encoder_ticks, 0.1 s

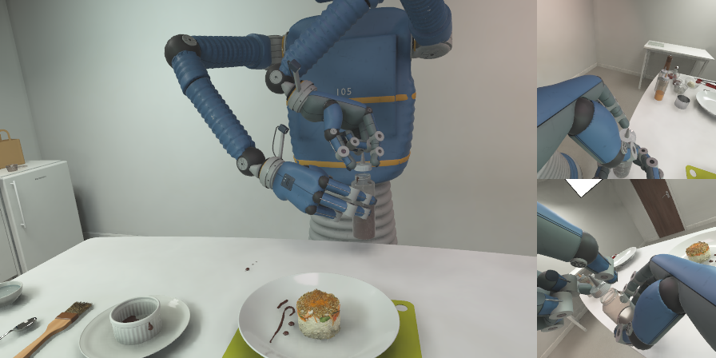R joints 94 23 39 96 -97 30 77, 593 92 137, -37 83 -43, 91 41 0, 51, tips 26 36 198, 41 112 200, 11 113 199, -18 68 90. L joints 114 -8 51 94 110 99 42, 585 98 240, 49 33 -81, 56 -83 0, 21, tips 28 -42 198, 28 -107 200, 11 -70 109, -19 -67 97. Torso joints 465. Camera 1528 185 447, -91 -33 -25, -32 95 -7
3116,2313,2493,3135,948,2387,2929,51,26,36,198,41,112,200,11,113,199,-18,68,90,3349,1951,2624,3114,3297,3169,2526,21,28,-42,198,28,-107,200,11,-70,109,-19,-67,97,465

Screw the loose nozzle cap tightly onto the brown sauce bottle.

3117,2313,2493,3135,948,2387,2930,36,29,65,191,40,96,196,11,100,195,-18,68,90,3341,1948,2620,3112,3292,3164,2530,6,28,-46,197,28,-103,199,11,-70,109,-19,-66,96,465
